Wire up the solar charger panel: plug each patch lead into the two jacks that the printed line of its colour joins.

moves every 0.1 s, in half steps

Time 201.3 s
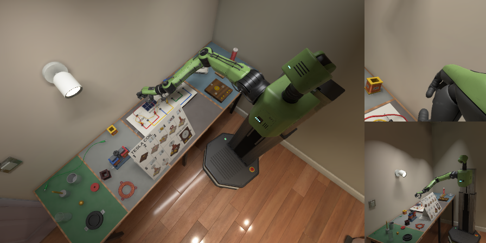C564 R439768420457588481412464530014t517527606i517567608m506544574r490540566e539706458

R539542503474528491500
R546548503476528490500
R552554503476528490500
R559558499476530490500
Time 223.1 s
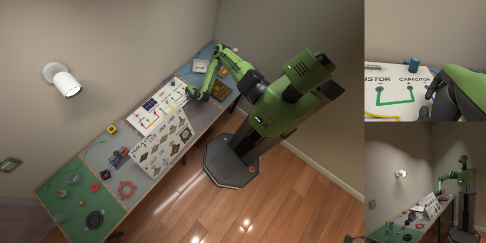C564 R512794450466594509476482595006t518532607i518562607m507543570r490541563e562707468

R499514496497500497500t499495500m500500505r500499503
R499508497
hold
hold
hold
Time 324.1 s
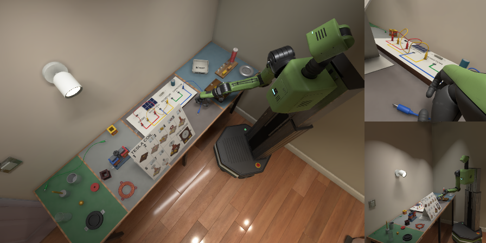C564 R539798431476592470407487535014t518526606i517567608m507543574r490540566e644757459

R509514491477522493500
R507512491481518492500
R507510493485516494500
R504506498492508497500
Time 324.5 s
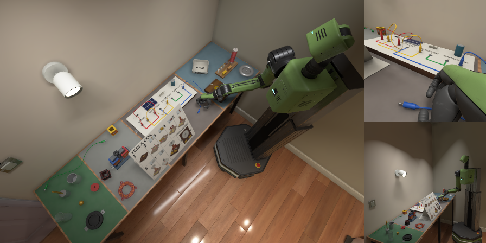C564 R540800429475588461413497549014t518526606i517567608m507543574r490540566e645758457

hold
R500500500500500500500
hold
R498500498
R491510489
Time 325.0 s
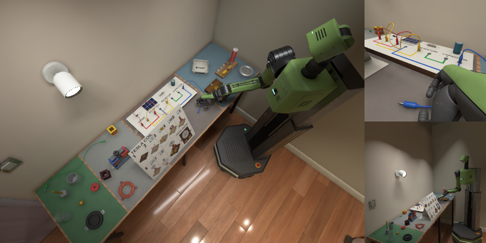C564 R540801429475588460413498550014t518526606i517567608m507543574r490540566e645758457

R481520480498498500500
R479524474
R479524476498498498500
R486522484
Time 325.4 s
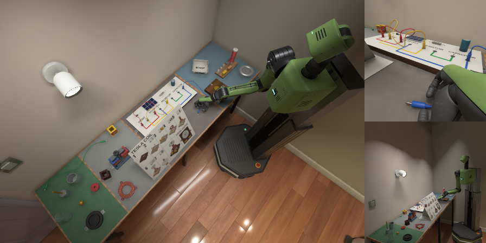C564 R537805424476588458413499549014t518526606i517567608m507543574r490540566e642760451

R491520489
R495516493
R496512497
R498508498500500500500
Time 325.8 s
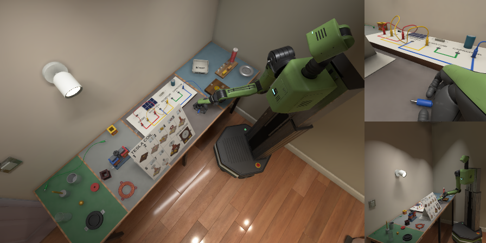C564 R535809422477588458413500549014t518526606i517567608m507543574r490540566e640761448

hold
hold
Rt500501501
hold
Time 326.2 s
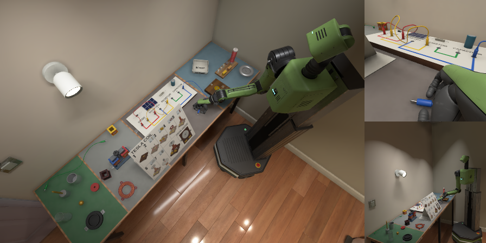C564 R535809422476587458413500549014t518527606i517567607m507543574r490540566e640761448

Ri500499501
Rt500505500i501495500
hold
Ri501495500
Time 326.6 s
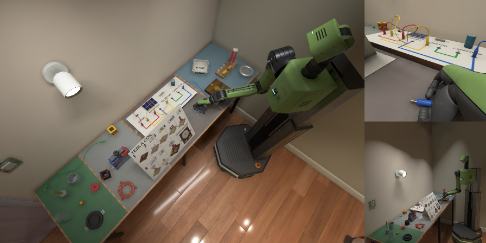C564 R535809422476587458413500549008t518530606i518563608m507543574r490540566e640761448

Ri500495500
R500502502t499502500i500495500
Rt499502500i500495500
Rt500503500i501495500
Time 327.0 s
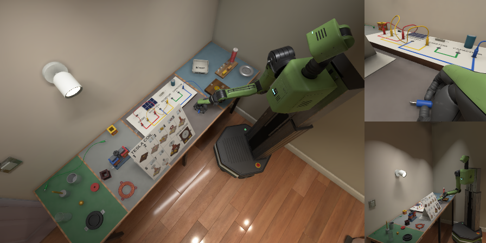C564 R535809422476587458413500549003t518532606i518558608m507543574r490540566e640761448

Rt500504500i500500501
Rt500505498i501495498r500500499
Rt501513493i502488492m500500497r500500497
Rt502519488i504481487
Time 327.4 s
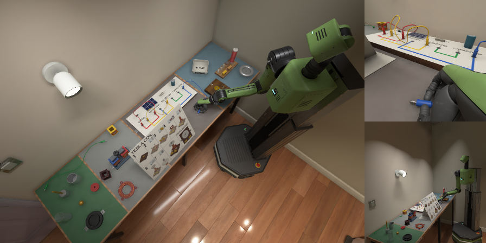C564 R535809422476587458413500549000t518535606i521556607m507543573r490540565e640761448

Rt502520487i502481487m500500497r500500497
Rm500500497r500500497
Rt502520488m500500497r500500497
Rm500500497r500500497
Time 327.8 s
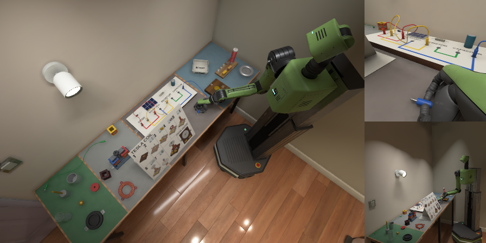C564 R535809422477588458413500549000t518536606i519556608m507543569r490540561e640761448

Rm500500497r500501497
hold
R498492500m500500497r500501498
R496478498502498502500
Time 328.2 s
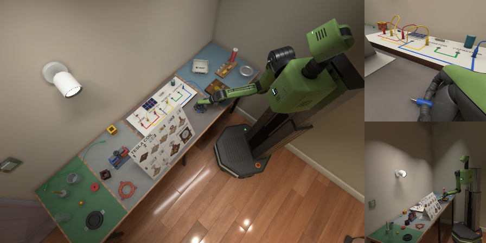C564 R535808422477588458413500549000t518536606i519556608m507543565r490541558e640761448

R488460497505494505500t502517490i503483489m500501498r500501498
R475448495509490509500t501512492i502487492m500501498
R461448493514484514500t501508495i502491495r500501499
R449456492520480518500i501491495m500501499r500502499
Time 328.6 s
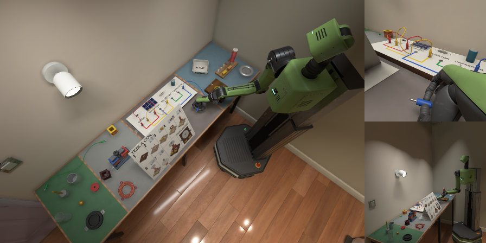C564 R530799422474589462410491542000t518535606i520555608m507544563r490542556e637761448

R443466493522478517500t501509495
R439470493524478519500
R439474493526478519500
R439476495526480517500
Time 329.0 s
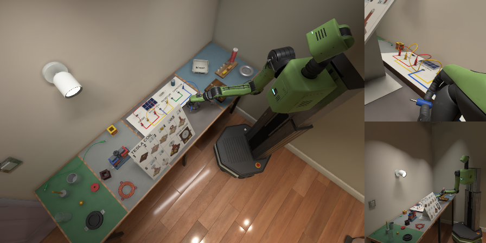C564 R518793421467591473407473524000t518535606i519555608m507545562r490544555e628762446

R439476495528480517500
R437478497528480517500
R437478497530482517500
R437478497530482517500
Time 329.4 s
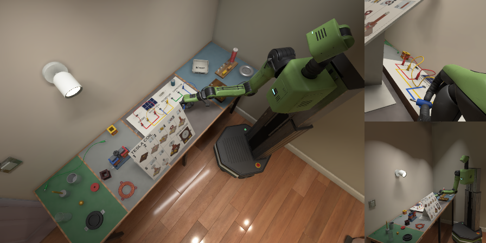C564 R504788420459590487409459505000t518535606i519555608m507545562r490544555e617762443

R439478497530482517500
R439480497532484514500
R439480497532484514500
R439478497532484514500
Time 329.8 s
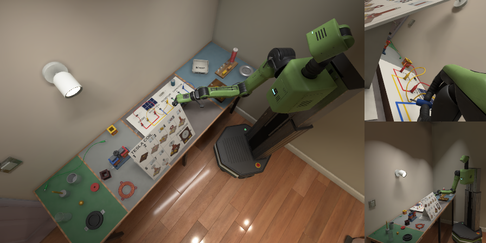C564 R491784420450587501414451483000t518535606i519555608m507545562r490544555e607760440

R443478497532486514500
R443478499534486512500
R445480498534486512500
R445480498534488512500
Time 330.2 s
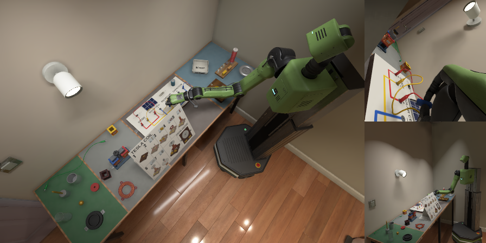C564 R480780421443581514421450465000t518535606i519555608m507545562r490544555e597757437

R449482498534488512500t501510495r500499501
R450484500535488510500
R454490500537488508500
R456494501537488508500
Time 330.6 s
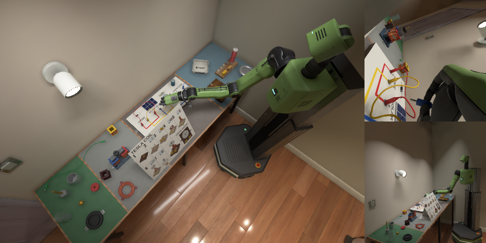C564 R468776421434569530429457444000t518535606i519555608m507545562r490543556e588753434

R462504503537490504500
R468512504536490502500
R476526505536490498500
R483540508536490494500
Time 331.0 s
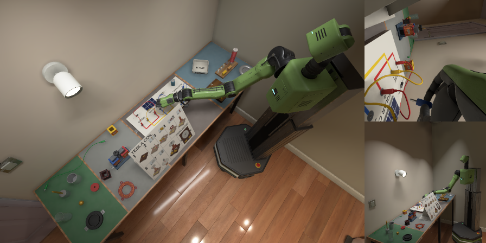C564 R461778422431559541435472430000t518535606i519555608m507545562r490543556e581748432

R491550509533490492500
R499558510531490490500
R507556509527492489500
R507546507521492489500
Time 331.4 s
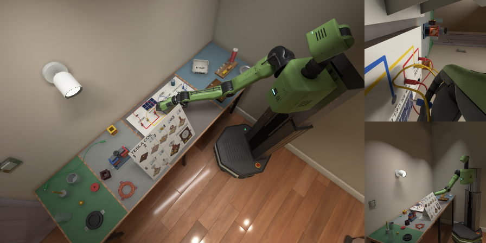C564 R460789425431553549439493421000t518535606i519555608m507545562r490543556e577746431

R506530503513496492500
hold
hold
hold
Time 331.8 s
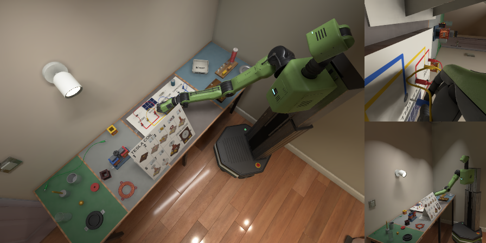C564 R461793425432553551440500420000t518535606i519555608m507545562r490543556e576745430

R498504498500500500500
R496508498
R494508499
R494508499
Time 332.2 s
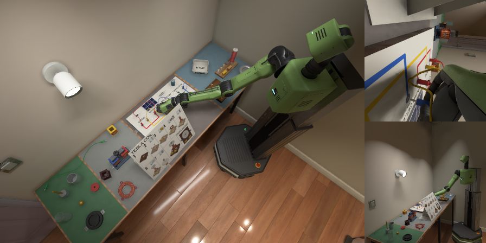C564 R460794425432553551440500420000t518535606i519555608m507545562r490543556e575744430

R496504498
hold
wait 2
R500502498
R500504498
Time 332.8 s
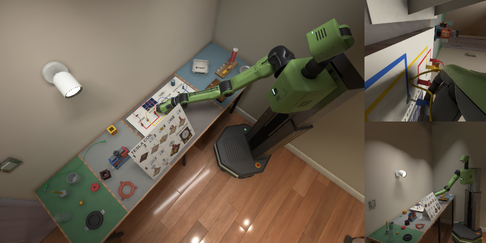C564 R460795425432553550441500420000t518535606i519555608m507545562r490543556e574743429

R502506498
R502506500
hold
R504502500
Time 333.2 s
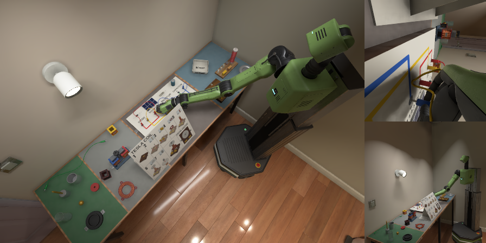C564 R460796425432553550441500420000t518535606i519555608m507545562r490543556e574743429

hold
R506502497
hold
hold
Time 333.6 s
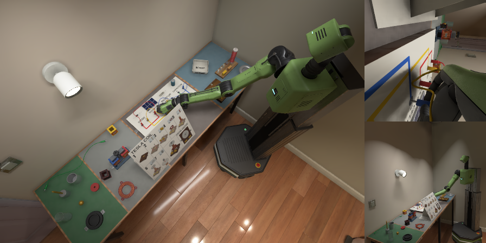C564 R461796425432553550441500419001t518535606i519555608m507545562r490543556e575744429

hold
R502504502
R502508502t501512494i502488494
R500510502t501514492i503486492
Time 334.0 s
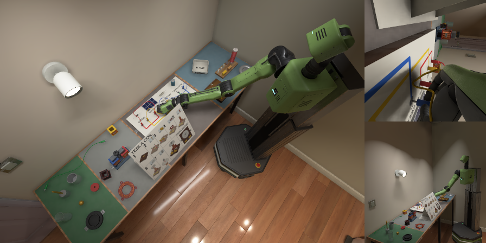C564 R461796425431553550441500419000t518535606i519556608m507545562r490543556e575744429

R500512502t502516491i503484490
R502516504t502518490i502482488
R502516504t503520488i504481487
Rt504521487i505480486
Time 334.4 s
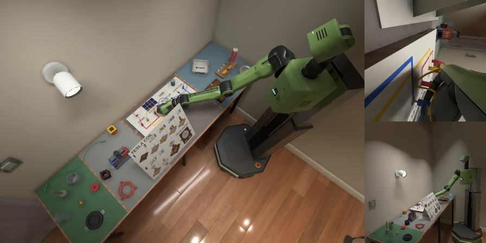C564 R461797425431553550441499420000t517536606i519556608m507545562r490543556e574743429

hold
hold
R502506502t503519488i504482487m500500501r500500501
R500504500t502510494i502492493m500499505r500499504
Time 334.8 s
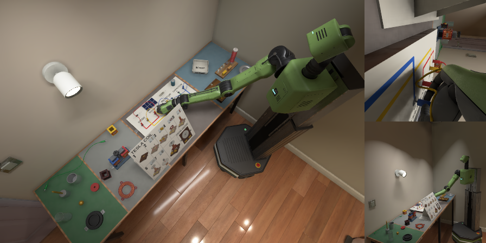C564 R461797425431553550441500420000t517536606i519556608m507545562r490543556e574743429

Rt501499500i500503498m500497508r500500507
R500502500t501494502i499508500m500499507r500498508
R500494500t501493502i499508500r500498506
R498484500t500495500m500500502
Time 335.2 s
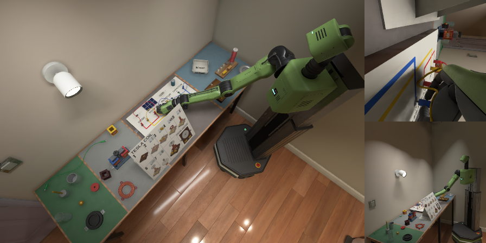C564 R461798425432553550441500420005t518532607i518561607m507543570r490541564e574743429

R498478500t500499499i500501500m500500504
R500480500t500501499
Rt500502499i500499500m500501502
Rt500505498i500497498m500500498r500500498
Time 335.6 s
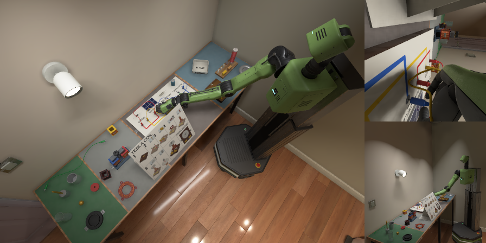C564 R461794425432553550441500420008t518530606i518564608m507543574r490540566e576744430

Rt500506498i500495498m500500497r500500497
Rt500504499m500500497r500500497
Rt500496502i500502502m499500502r500500502
Rt500495502
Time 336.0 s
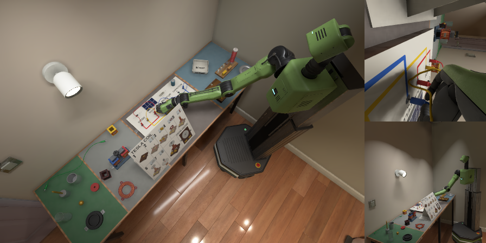C564 R461794425432553550441500420002t518534605i518561606m506543572r490540564e576744430

Rm500500502
R500498498m500500501
R500496498500500500500
hold
